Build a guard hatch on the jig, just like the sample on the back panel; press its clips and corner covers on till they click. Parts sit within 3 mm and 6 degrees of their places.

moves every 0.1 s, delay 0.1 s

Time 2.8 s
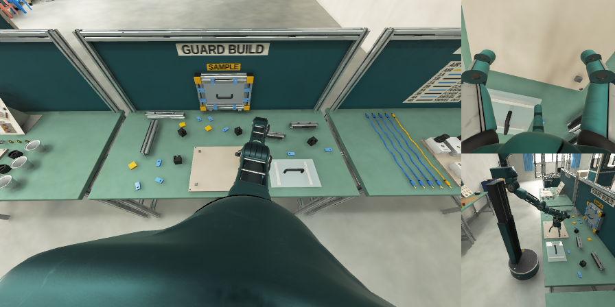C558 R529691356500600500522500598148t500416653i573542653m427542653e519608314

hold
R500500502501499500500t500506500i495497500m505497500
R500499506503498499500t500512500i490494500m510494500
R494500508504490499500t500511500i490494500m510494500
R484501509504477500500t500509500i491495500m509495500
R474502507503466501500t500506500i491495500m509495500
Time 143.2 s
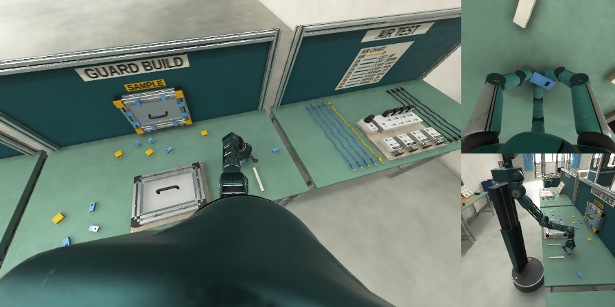C558 R516705365500600500403500476025t500479652i518511652m482510652e501628298

R500499500
R500494500m513493494
R498486499500499500500
R493476494500496500500
R486468487500492500500i487493494
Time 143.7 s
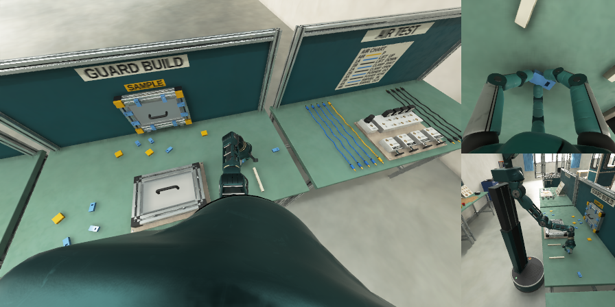C558 R516703365500600500403500475022t500481651i517510651m484510652e501629296

R474467476500485500500
R463471467500478500500
R455479460500473500500
R451485457499470500500
R450491455499469500500
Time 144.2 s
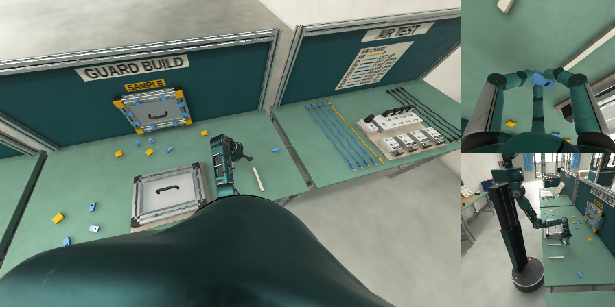C558 R498687349500600501419501442022t500481651i517510652m484510652e496642272

R450495455499469500500
R450499455499470500500
R449500455499469501500
R449501455499469501500
R449501456499469501500
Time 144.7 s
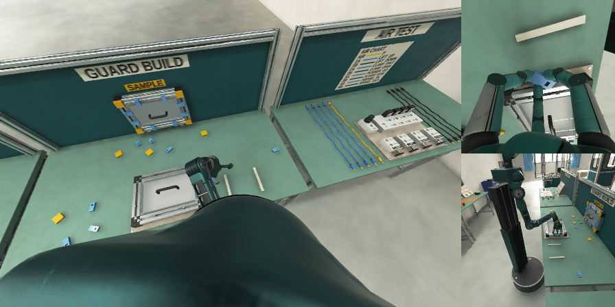C558 R471684325501600501462501407022t500481651i517510652m484510652e497646253

R449501456499470501500
R449502456499470501500
R453505458499471501500
R459508463499475501500
R473511477499484501500
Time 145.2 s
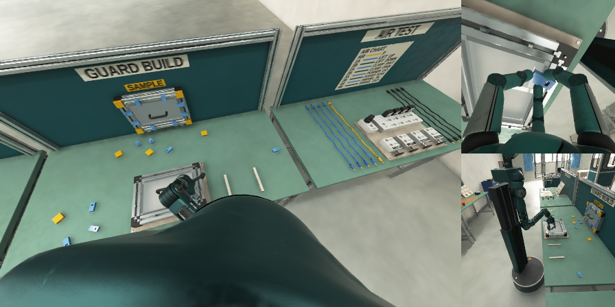C558 R445686302501600501515500401022t500481651i517510652m484510652e499646247

R488511489499492501500
R496507497
R499503499
R500501500
hold
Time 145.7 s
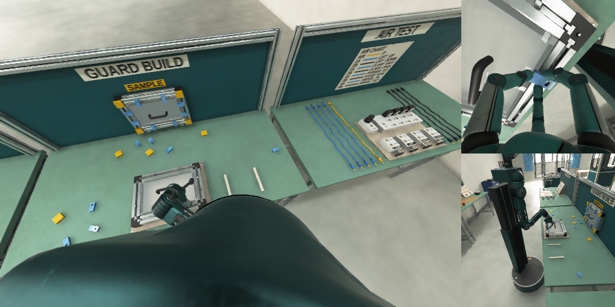C558 R440689297500600500526500403022t500481651i517510652m484510652e499646247

hold
hold
R500501501500501500500
R500502501
R500502501
R500503500t500507497i487493493m513494493
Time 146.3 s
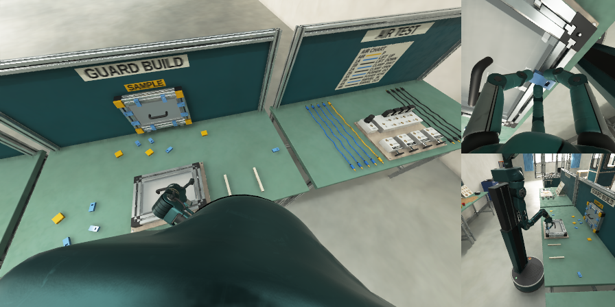C558 R440690298500600500525500403022t500481651i517510652m484510652e499646247

R500504500i487493493m513494493
R500504500i487494493m513494493
R500504500i487494493m513494493
Ri487494494m513494494
Ri487494494m513494494
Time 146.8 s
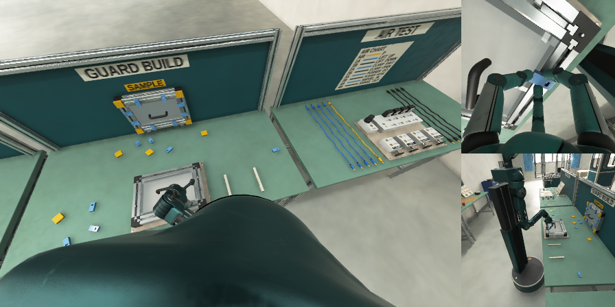C558 R440692298500600500525500403022t500481651i517510651m484509651e500646247

Ri487494494m513494494
Ri487494494m514494494
Rt500505498i490495496m510495496
R500501500t500502500i496498499m504498499
R500502500t500499500i501500500m499500500
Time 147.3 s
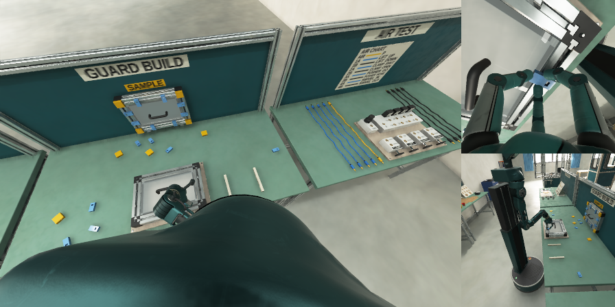C558 R440692298500600500525500403023t500481652i518510652m483510652e500646247

R501502500t500499500
Rt500498499i501501499m499501499
Rt500498500i502501500m498501500
R500499500t500496500i504502500m496502500
R500494500
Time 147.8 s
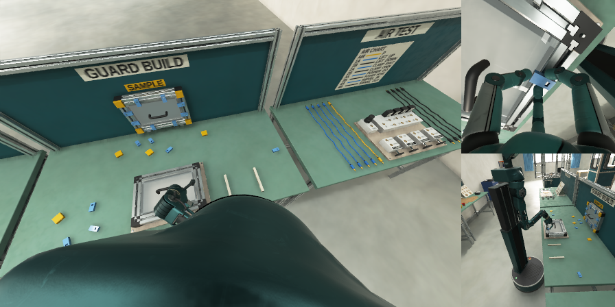C558 R440692298500600500525500403029t500477652i520512652m480511652e500646246

R500489500t500497500i502501500m497502500
R504490500t500498500i501501500
R509494501t500498501i501501501
R514499501
R515502501
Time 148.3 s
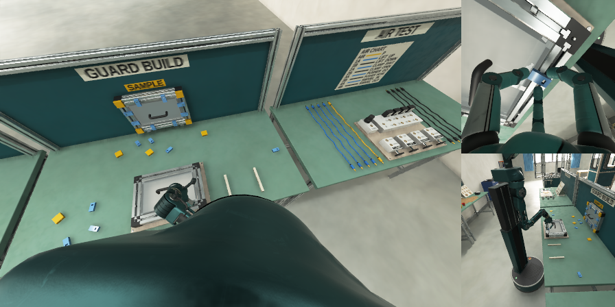C558 R444689298500600500525500403037t500473652i523513652m477513652e502646245

R511505501t500499500m499501500
R504506500
R500506500
R500507500m499500501
R501507500
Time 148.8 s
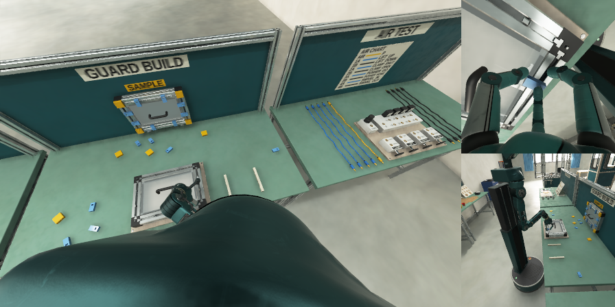C558 R446690299499600500525500403037t500473652i523513653m478513650e504646244

Rm498501503
hold
Rm497502504
R502505501m496502504
R502501501
R501495501m495503503
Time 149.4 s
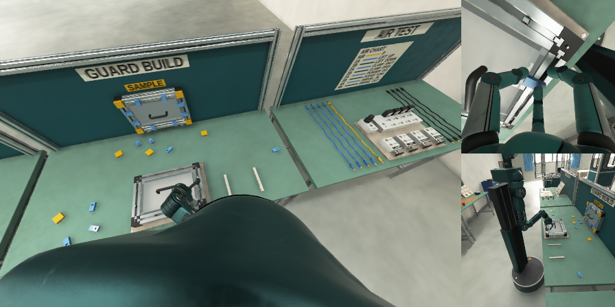C558 R446690299499600500525500403037t500473652i523513653m478513652e504646244

R501485500
R500475500m499501500
R500471499m502499499
R500472500
R500483500m502499499
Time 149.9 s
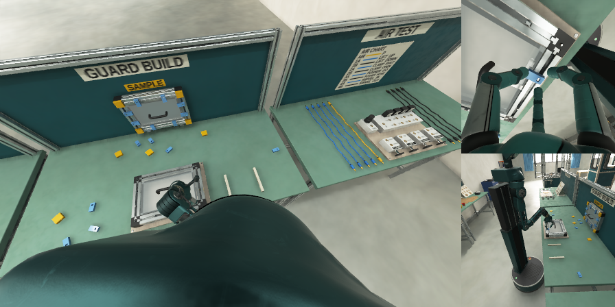C558 R447679298500600500525500403039t500473652i523513653m475514654e501646246

hold
hold
R500500500
B501500501
B507500509
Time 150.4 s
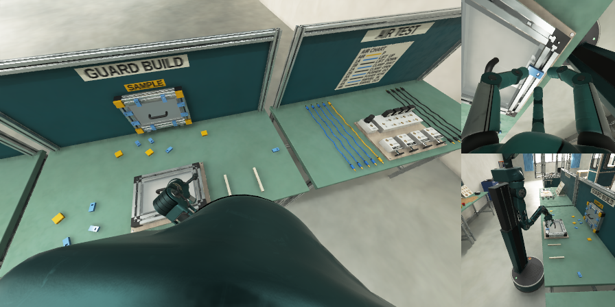C558 R447677298500600500525500403038t500473652i523513653m476514653e500646247

B518500523
B531501539
R500501504 B541502554
B550503564
R499501503 B555503569
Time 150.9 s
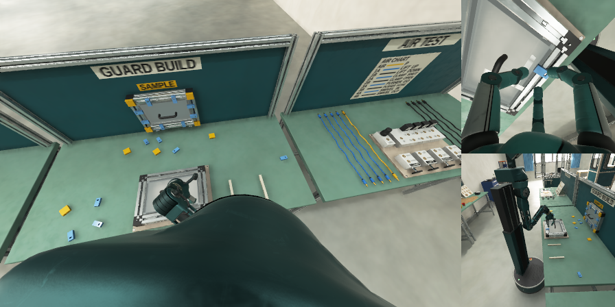C558 R446676298500600500525500403038t500473652i523513653m476514653e500646250

B556504570
B553504568
B548503561
B540502549
B530501536
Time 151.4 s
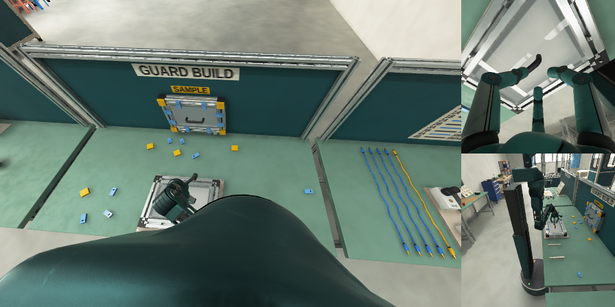C558 R446677298500600500525500403038t500473652i523513653m476514653e500646248

B517501520
R500499497
R500499497501500500500
hold
R501500499
